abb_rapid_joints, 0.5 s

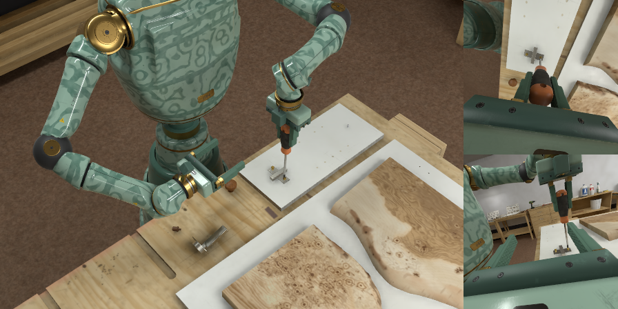R joints 44 57 -72 97 -24 65 -138, 394 -127 1063, 0 99 10, 100 0 1, 96. L joints 87 13 -81 87 -139 120 125, 465 17 1085, 1 1 -100, 100 5 1, 31. Torso joints 416. Base. Camera 1263 -820 2274, -52 43 -74, 64 76 -1
T_ROB_R: MoveAbsJ [44.5,56.7,-71.7,96.6,-23.9,64.6,-137.7], vmax, fine, tool0;
T_ROB_R: g_MoveTo 95.6;
T_ROB_L: MoveAbsJ [86.5,12.7,-80.9,87.0,-139.3,120.1,125.1], vmax, fine, tool0;
T_ROB_L: g_MoveTo 31.4;
Set_torso [416.4];
Set_base [0.0,0.0,0.0];

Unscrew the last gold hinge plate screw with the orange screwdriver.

T_ROB_R: MoveAbsJ [44.4,56.6,-71.8,96.4,-24.0,64.7,-137.7], vmax, fine, tool0;
T_ROB_L: MoveAbsJ [91.9,13.2,-88.2,86.9,-129.0,111.1,72.7], vmax, fine, tool0;
T_ROB_L: g_MoveTo 22.1;
Set_base [0.1,-0.2,0.0];
